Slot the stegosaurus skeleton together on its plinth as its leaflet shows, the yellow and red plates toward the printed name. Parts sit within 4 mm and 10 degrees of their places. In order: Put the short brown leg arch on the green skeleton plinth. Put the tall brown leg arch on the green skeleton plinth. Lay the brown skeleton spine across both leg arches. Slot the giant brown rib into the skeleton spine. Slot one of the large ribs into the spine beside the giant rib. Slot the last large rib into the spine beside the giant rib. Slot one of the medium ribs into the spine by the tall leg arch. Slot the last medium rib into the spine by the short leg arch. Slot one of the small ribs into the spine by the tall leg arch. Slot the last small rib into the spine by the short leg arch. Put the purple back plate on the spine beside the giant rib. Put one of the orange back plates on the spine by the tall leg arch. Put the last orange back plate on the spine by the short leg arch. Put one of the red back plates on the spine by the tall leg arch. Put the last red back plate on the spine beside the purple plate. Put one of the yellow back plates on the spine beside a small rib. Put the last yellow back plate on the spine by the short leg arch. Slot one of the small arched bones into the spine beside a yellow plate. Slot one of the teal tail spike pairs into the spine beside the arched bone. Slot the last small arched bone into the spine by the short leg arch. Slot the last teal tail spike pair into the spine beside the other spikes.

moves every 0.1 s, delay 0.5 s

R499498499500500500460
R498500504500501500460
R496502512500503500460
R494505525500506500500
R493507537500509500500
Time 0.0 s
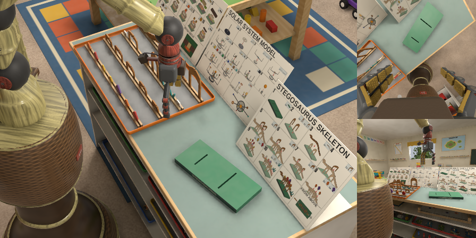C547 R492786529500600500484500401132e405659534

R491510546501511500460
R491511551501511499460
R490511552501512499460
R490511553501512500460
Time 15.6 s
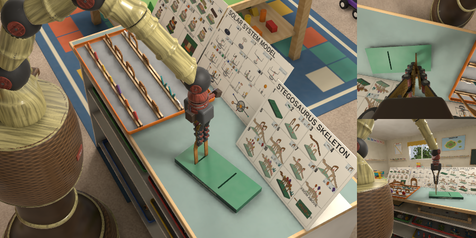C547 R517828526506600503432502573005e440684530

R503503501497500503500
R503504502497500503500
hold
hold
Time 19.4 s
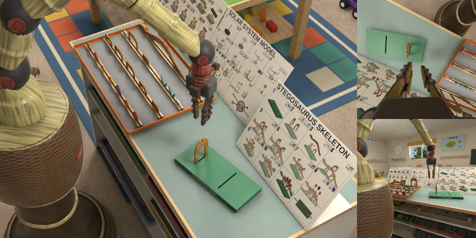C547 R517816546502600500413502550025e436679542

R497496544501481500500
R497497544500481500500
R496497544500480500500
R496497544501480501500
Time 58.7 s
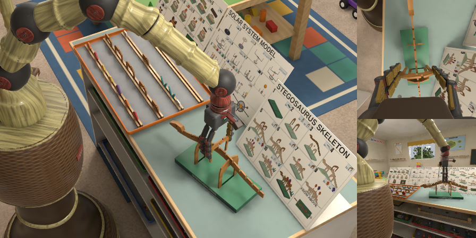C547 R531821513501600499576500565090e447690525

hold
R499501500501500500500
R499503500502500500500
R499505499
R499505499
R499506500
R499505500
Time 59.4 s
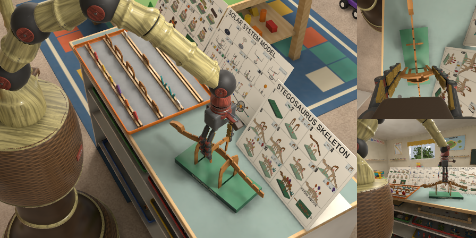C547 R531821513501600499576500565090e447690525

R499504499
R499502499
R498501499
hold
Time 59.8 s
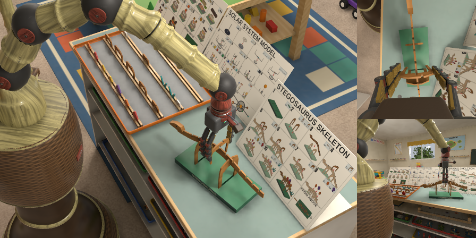C547 R531824513500600501576499565090e448692524

hold
hold
hold
hold
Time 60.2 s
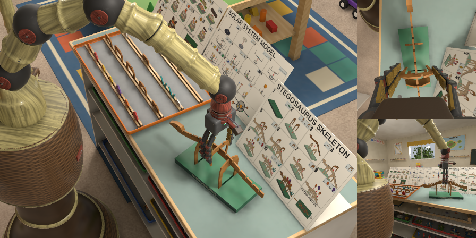C547 R531826513501600501576499565090e449693524

hold
R499501500
R499503500
R499503499
R499501499500500500512
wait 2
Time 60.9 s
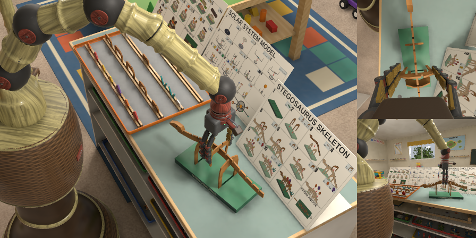C547 R531827513501600501576499565090e449693524

hold
hold
hold
hold
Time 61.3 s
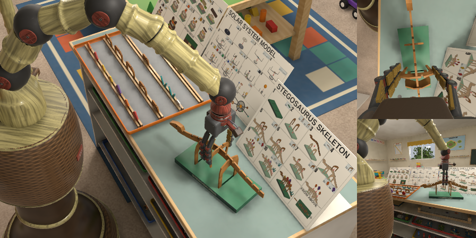C547 R531828513500600501576499565090e450694524

hold
hold
hold
R499490499
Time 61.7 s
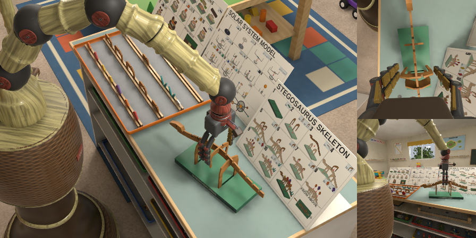C547 R531828513500600501576499565103e450693524

R499481500
R498469500500501500500
R496464503500502500492
R494469508501504500500
R489482516501506501500
R481495527502511502500
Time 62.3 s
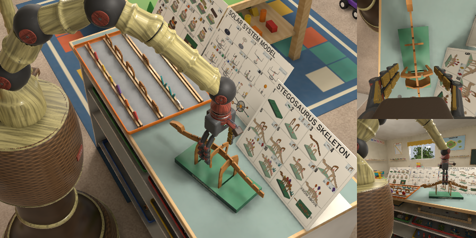C547 R531823513500600501576499565103e448692524

R476502536502515502500
R472505541503517502500
R471504542503517502500
R470504542504517502500
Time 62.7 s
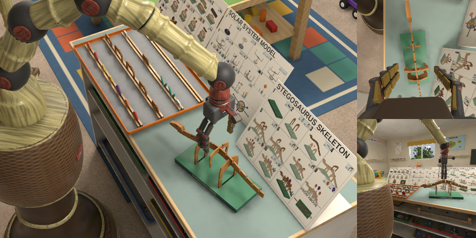C547 R529813516500600502580499560102e443685527

R471505543504518502500
R470506543504518502500
R471505543504518501500
R471504543504518501500
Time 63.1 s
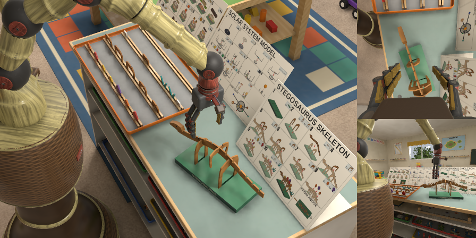C547 R516816535498600505593500537095e437680533

R471505543504517501500
R471505543504517500500
R471505543505518500500
R471505543505518500500
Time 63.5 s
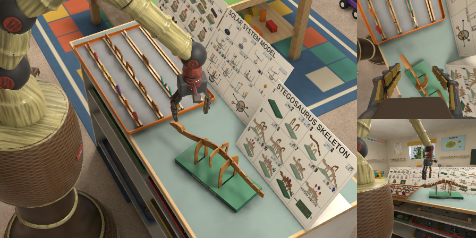C547 R506818551499599510599500514095e431677540

R471505542504517500500
R471505542504517500500
R471505543505518499500
R471505543505518499500
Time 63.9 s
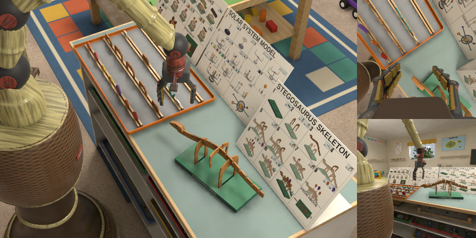C547 R494821570502599515599500488095e425674547

R471505543504517499500
R472505543504517499500
R472505543504518498500
R472504544504518498500
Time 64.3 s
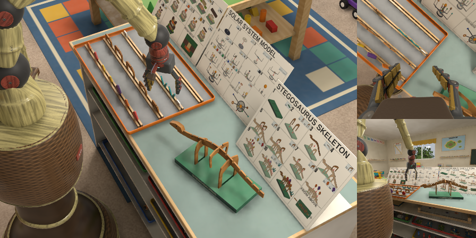C547 R482824588507598519593500463095e419672555

R473504541504516498500
R481503529503511499500
R489500516502506500500
R495498508501503500500
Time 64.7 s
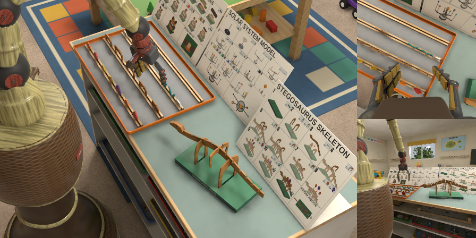C547 R468828609516597520577501437095e413671564

R495498507501502499500
R494500507501503499500
R494499509501503500500
R495498510501502500500
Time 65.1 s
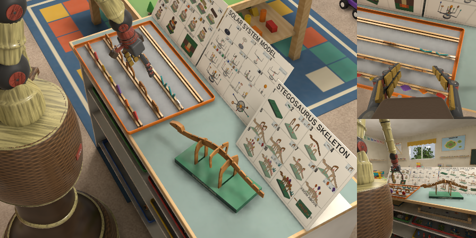C547 R461829619520596520567502426095e411670574

R495498508501503499500
R494500505500503499500
R493501505500503499500
R494501506499503499500
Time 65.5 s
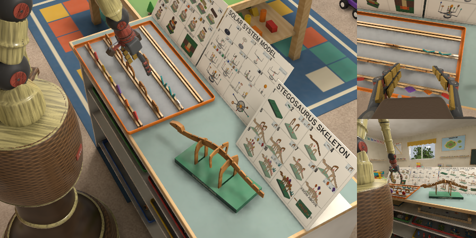C547 R460830623521595521564502423095e412669577

R491501513499506499500
R483502525500511498500e489506526
R478505532500514497500
R474510531501514498500
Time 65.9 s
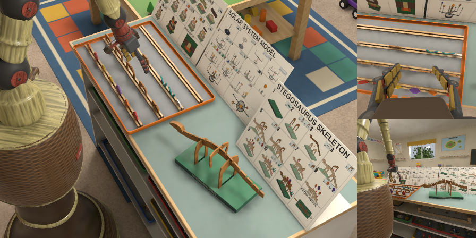C547 R458830625523595521562503421095e412669581

R478509527501512498500
R487516513500506499500
R497514504501502500500
R500510499
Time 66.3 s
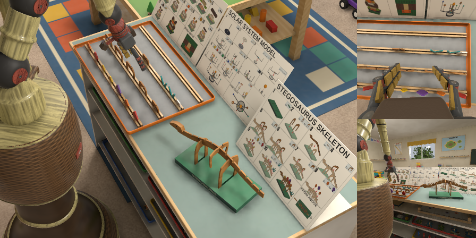C547 R454833633527595519553502415095e410671589

R499505499
R498501499
hold
hold
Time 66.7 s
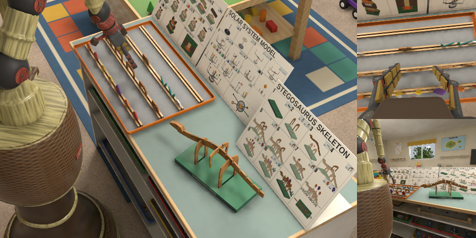C547 R448838641531594516543501410095e407676599

hold
hold
hold
R499500498
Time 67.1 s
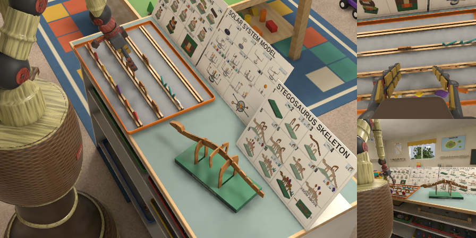C547 R448840641530594516543502410095e408677600

R499500497
hold
hold
hold
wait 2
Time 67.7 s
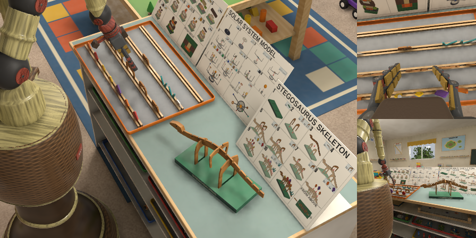C547 R448840641530594516543502410095e408677600

hold
R499502500
R499506500
R499511500
R499514500501500500500
R499514499
R499511499
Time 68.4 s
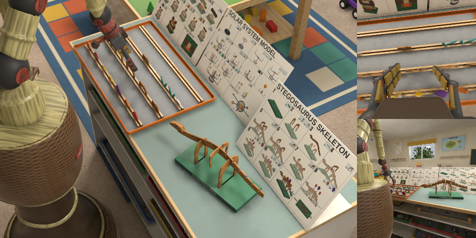C547 R448840641530594516543502410095e408677600

R499508498
R498506498
hold
hold
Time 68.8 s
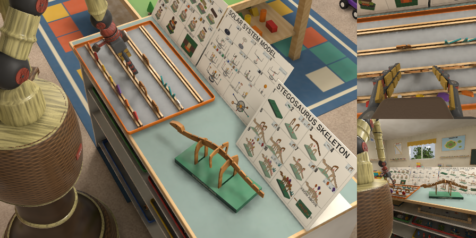C547 R448846641530594517543503410095e410682604

hold
R499499498500500500474
hold
R499499499
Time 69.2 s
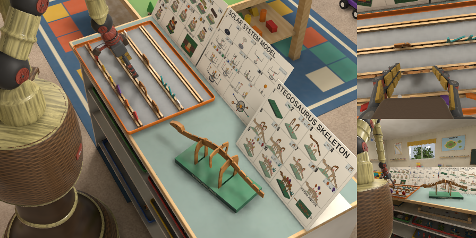C547 R448849641530594517543503410095e411684605

hold
hold
hold
hold
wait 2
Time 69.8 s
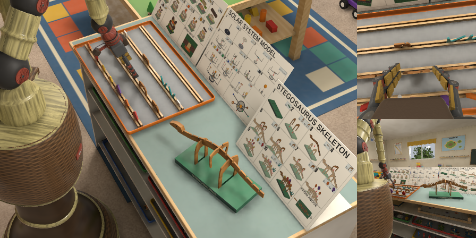C547 R448849641530594517543503410090e412684605

hold
hold
hold
R499490499
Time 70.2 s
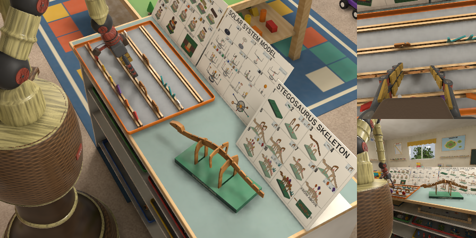C547 R448849641530594517543503410079e412684605

R500481498
R502470494500502500500
R506466487500503500500
R514467476500506500500
R521473465500509500500
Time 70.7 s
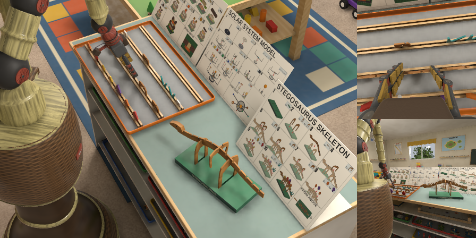C547 R448847641530594517543503410079e411683605

R526480457499512500500
R528485454499513500500
R528488453499513500500
R528489452499513499500
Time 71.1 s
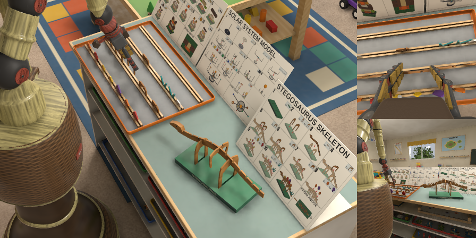C547 R451835636531594516539503408079e408673595

R528489451499513499500
R529489452499513499500
R529489452499513499500
R528489452499513500500
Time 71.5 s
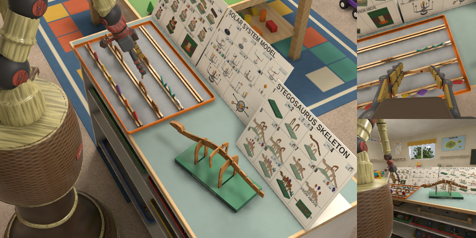C547 R465828616532594510520503402079e412667582

R529488452499514500500
R529488453499514499500
R529488453499513499500
R529488453499513500500
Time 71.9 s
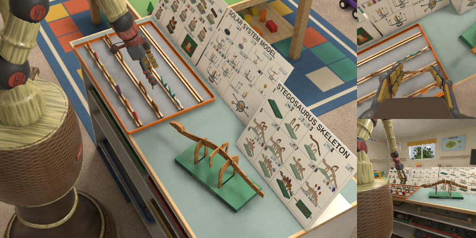C547 R477823596534594504502503400079e416664570

R529488452499513500500
R529487453499513500500
R529487453499513499500
R529487453499513499500
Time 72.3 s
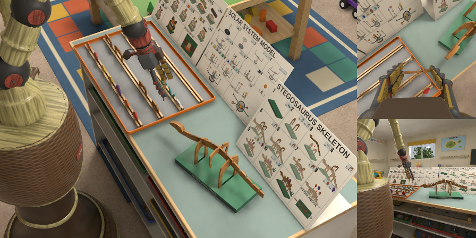C547 R489819579534594498485503401079e419663560

R529487452499513500500
R530487453499513500500
R530488453499513499500
R529488453499513499500
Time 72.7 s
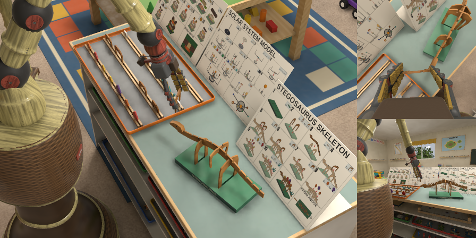C547 R501815560532594492467503406079e422663551

R528487452499513500500
R528487452499513500500
R529489453499513499500
R529492454499513499500
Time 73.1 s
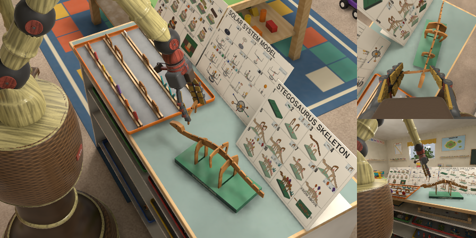C547 R516810538530594485448503415079e427665543

R526500458499511499500
R521509464499509500500
R513521475499507499500
R507528486499504499500
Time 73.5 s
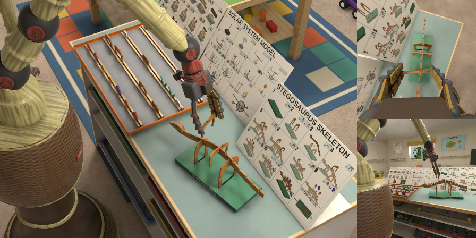C547 R528806519526594480433503426079e432669536

R502527495
R500519499
R499511500
R498506500
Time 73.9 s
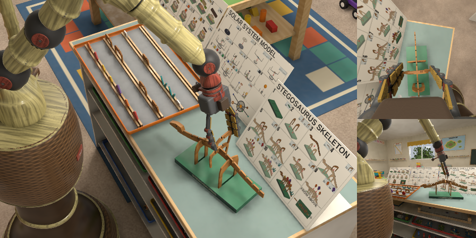C547 R537811505523594476424502435079e441676530

hold
hold
hold
hold
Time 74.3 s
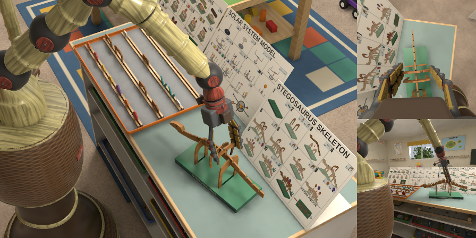C547 R538819505523594475424502435079e446681529

hold
hold
R499498500
hold
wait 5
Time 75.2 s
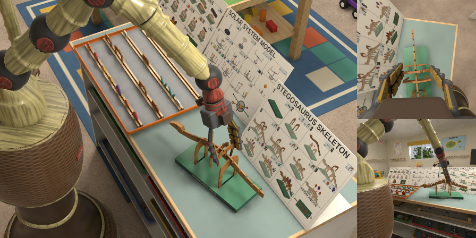C547 R537820505523594476424502435079e447681529

R500500500499500499500
R501502500498500498500
R500505500
R499506499
R498506499500500499500
R498505499
R498504500
R498503499
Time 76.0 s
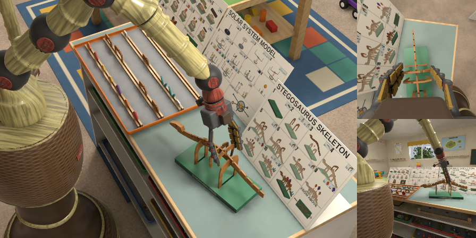C547 R538821505525593474424502435079e447682530

R499501499
hold
hold
hold
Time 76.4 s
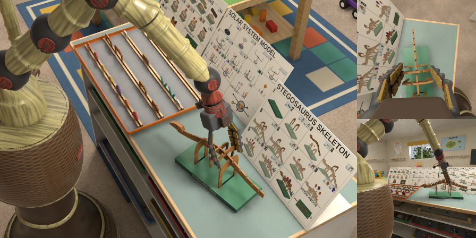C547 R538824505526593474424503435079e449683530

hold
hold
hold
R499501499
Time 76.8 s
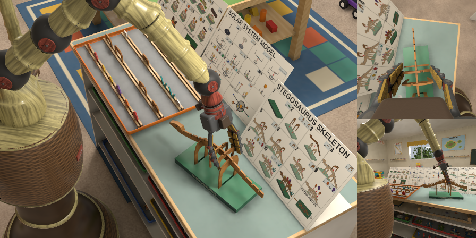C547 R538825505526593474424503435079e449684529

R499503499
R498503500
R499501500500500500511
hold
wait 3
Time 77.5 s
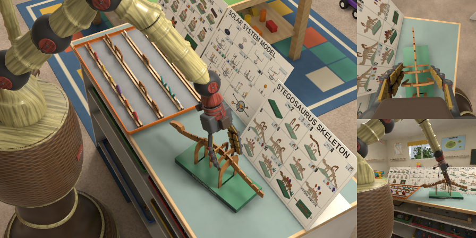C547 R538826505525593474424503435079e450684529

hold
hold
R498499499
hold
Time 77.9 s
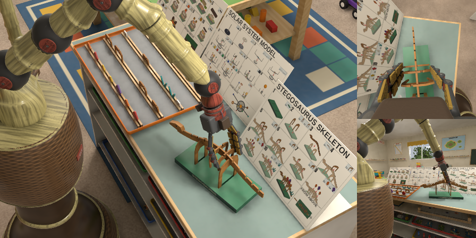C547 R538827506525593474424502435084e450685529

hold
hold
R499490499
R499480500
R498470502
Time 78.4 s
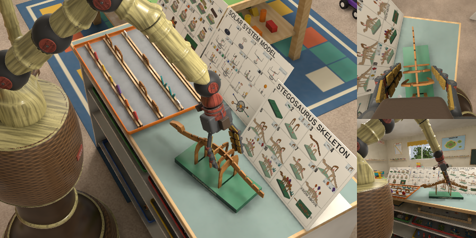C547 R538827505525593474424503435090e450685529

R494468506501499500504
R489475514501496501500
R483487524501493502500
R476498535502491502500
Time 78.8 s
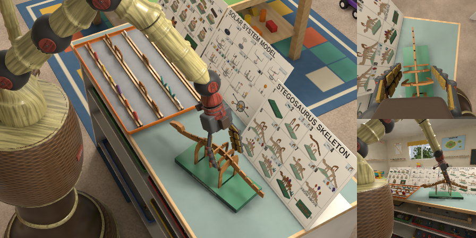C547 R538823505526593474424503435090e448683530

R472503542502490502500
R469504545502489502500
R469504546502488503500
R468504546503488503500
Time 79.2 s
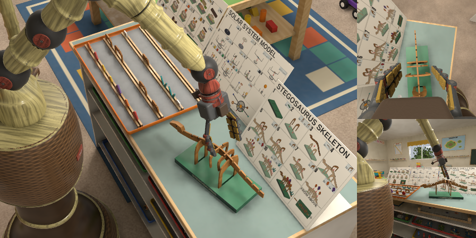C547 R533814513526594477429503430090e441676532

R469505547503488503500
R469505547502488503500
R469505547502488503500
R468505546502488504500
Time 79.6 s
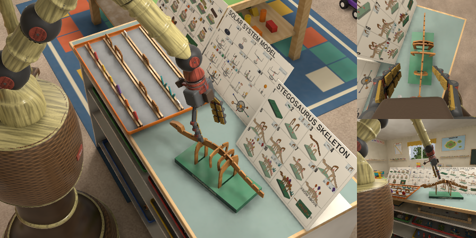C547 R522816530527595482439502421094e435671539

R468505546502488504500
R469505547502488504500
R468505547502488503500
R469504547502488503500
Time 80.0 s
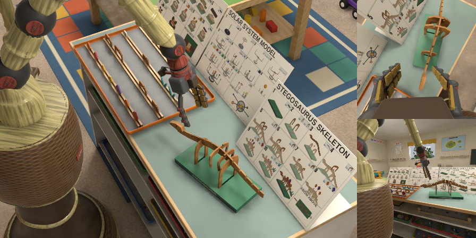C547 R509818550526596489454502411094e430668547

R468505546502488504500
R468505546502488504500
R468505546501488504500
R469505545501488503500
